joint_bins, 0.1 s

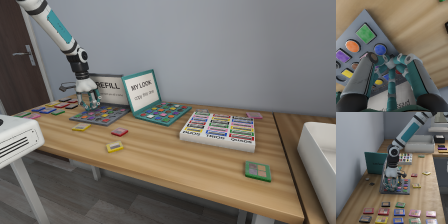R joints -11 25 115 -1 38 14, 542 88 29, 5 0 -100, 100 -5 5, 25, tips 0 -22 147, 17 -5 146, 12 15 146, -12 17 147, -19 -7 147. Torso joints 531. Base. Camera -115 -586 333, 86 33 -38, 34 -94 -4

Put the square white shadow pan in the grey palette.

128 128 128 128 128 128 17 128 128 128 128 128 128 128 128 128 128 128 128 128 128 128 128 128 128 128
